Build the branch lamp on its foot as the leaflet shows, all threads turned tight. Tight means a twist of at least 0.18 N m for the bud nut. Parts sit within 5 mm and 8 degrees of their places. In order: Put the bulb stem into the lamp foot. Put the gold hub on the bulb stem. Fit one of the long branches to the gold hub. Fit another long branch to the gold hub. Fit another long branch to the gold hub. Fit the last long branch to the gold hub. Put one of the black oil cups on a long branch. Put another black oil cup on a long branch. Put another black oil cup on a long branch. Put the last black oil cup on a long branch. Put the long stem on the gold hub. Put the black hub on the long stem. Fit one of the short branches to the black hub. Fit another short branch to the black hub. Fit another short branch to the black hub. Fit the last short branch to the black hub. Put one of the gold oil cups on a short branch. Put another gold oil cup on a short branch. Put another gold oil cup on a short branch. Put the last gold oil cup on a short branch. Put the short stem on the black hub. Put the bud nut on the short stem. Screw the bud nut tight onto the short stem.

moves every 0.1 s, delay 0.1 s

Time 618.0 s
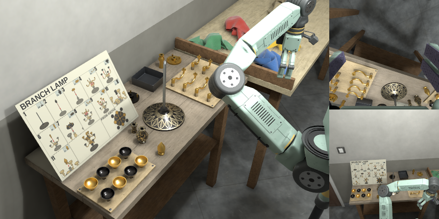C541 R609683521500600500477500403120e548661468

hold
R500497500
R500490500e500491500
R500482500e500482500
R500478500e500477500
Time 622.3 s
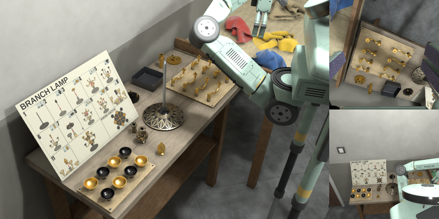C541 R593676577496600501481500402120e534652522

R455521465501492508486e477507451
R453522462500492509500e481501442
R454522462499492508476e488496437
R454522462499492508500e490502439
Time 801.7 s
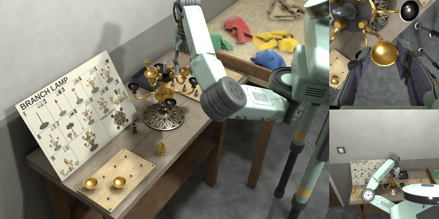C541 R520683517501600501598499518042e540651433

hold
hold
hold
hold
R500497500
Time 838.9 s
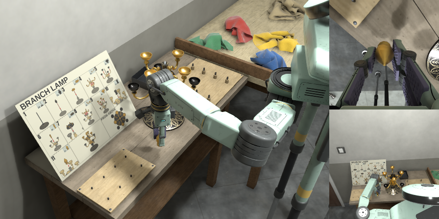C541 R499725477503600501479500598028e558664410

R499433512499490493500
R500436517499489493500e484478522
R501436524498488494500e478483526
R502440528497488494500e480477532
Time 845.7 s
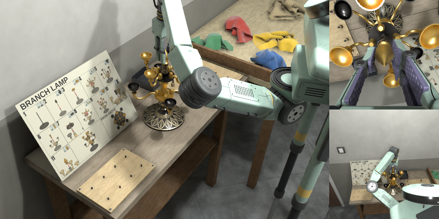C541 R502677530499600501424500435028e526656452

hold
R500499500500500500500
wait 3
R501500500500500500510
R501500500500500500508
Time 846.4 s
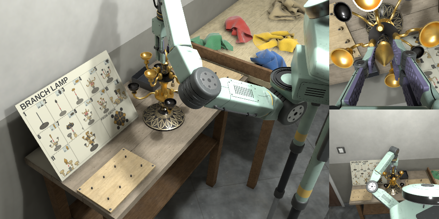C541 R502677530499600501422500437028e526656452

hold
hold
R499500500500498500500
R500500500500486500500
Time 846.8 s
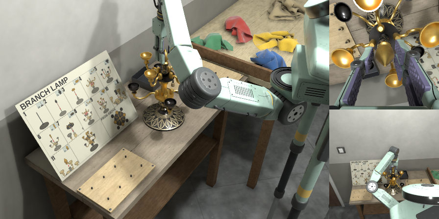C541 R502677530499600501422500437036e526656452

R501500500500471500500
R501500500500457500500
R501500500500449499500
R500500500500445499500
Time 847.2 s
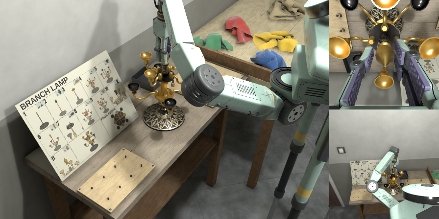C541 R503677530499600500460500408036e530650451

R500500500500445500500e509488498
R500500500500443500500e505494498
R500500500501443500500e502497499
R500500500501443500500e500500499
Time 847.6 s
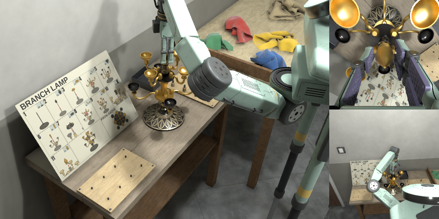C541 R503677530500600500529500404036e532647450

R500500500500443500500e499502500
R500500500500443500500e499501500
R500500500500444500500e499501500
R500500500500445500500e502498499
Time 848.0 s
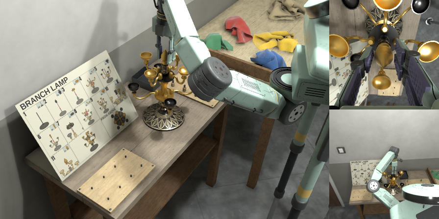C541 R503677530500600500590500457036e532647450

R499500500500444500500e501500500
R500500500501443500500e501499499
R500500500501444500500e501500499
R500500500500443500500e499502500
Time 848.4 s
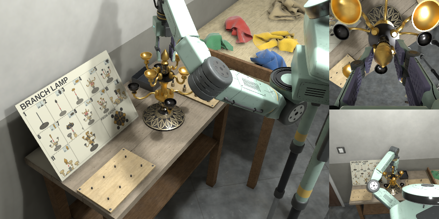C541 R502677530500600501589500545036e533646450

R500500500500443500500e499501500
R500500500500443500500e501498499
R500500499500444500500e500500500
R500500500500444500500e499502500
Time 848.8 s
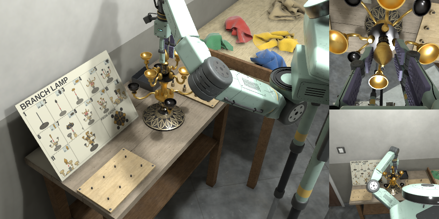C541 R502677530500600500537500593036e533646450

R500500500501445500500e500500500
R500500500501444500500e499501500
R500499500500444500500e502498500
R500500500500443499500e501498501
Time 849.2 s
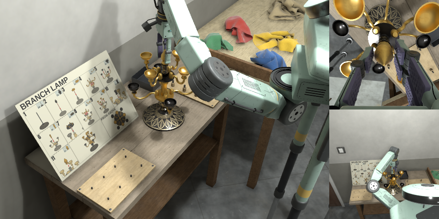C541 R503677529499600501449499586036e533647450

R500500500500443500500e501498500
R500500500500450500500e500500500
R500500500500457500500
R500500500501473500500
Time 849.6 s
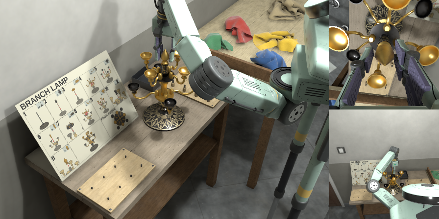C541 R502677529499600500406499533036e533646450

R500500500500489500500
R500500500500498500500
R500500500500500500487
hold
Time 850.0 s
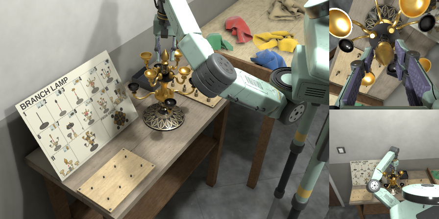C541 R502677529499600500400499509036e535644450

hold
hold
hold
hold
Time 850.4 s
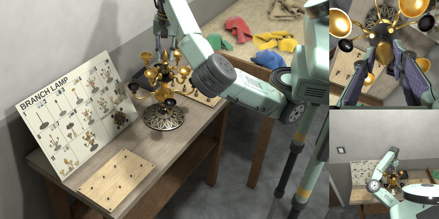C541 R502677529499600500400499509028e535644449

R501500500500501500500
R501500500500512500500e493508501
R501500500500527500500
R501500500500541500500
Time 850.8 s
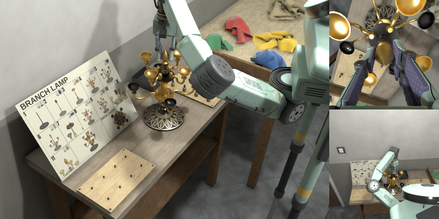C541 R502677529499600500404499526028e533647450

R501500500500549500500
R501500500500553500500
R501500501499554500500
R501500501499554500500e493510504
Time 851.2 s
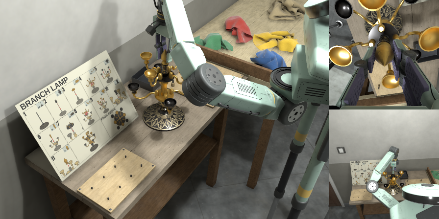C541 R502677529499600501438499579028e529652450

R501500501500553500500e497504502
R501500501500541499500e502497499
R501500501500528499500
R501500501500521500500
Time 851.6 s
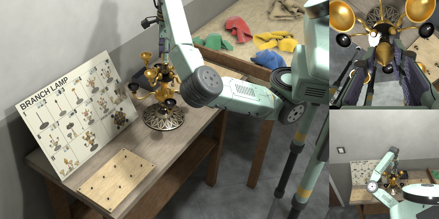C541 R502677529500600500499500600028e527655451

R501500501500519500500
R501500501500518500500
R501500501500519500500e501498500
R501500501500530500500e502496500
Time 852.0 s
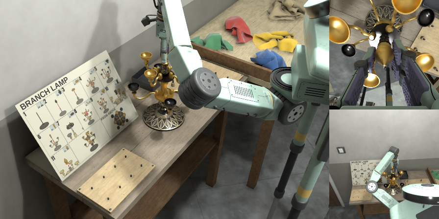C541 R502677529499600501529500596028e527656451

R501500501499543500500e503495500
R501500501499551500500e500500501
R501500501500552500500e500499501
R501500501500542500500e501498500
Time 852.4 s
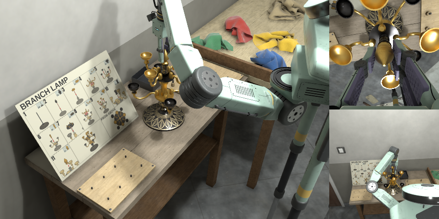C541 R502677529500600500577500564028e527655451

R501500501500529500500
R501500501500520500500
R501500501500519500500e499500501
R501500502500519500500e504493499
